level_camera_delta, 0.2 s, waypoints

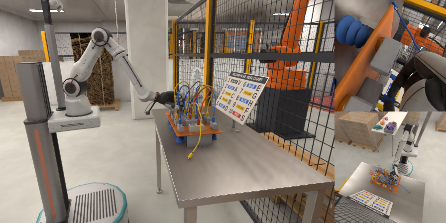R 116 352 1270, 89 31 -34, 34 6 94, 1, tips 25 49 154, 26 79 156, 10 64 88, -14 61 79, -32 60 72. Base. Camera 1368, 0 28 96, 100 1 0

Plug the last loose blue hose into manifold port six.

R500502500500500500499t503508497i501494498m500500501r500500500l501500500 B500500500
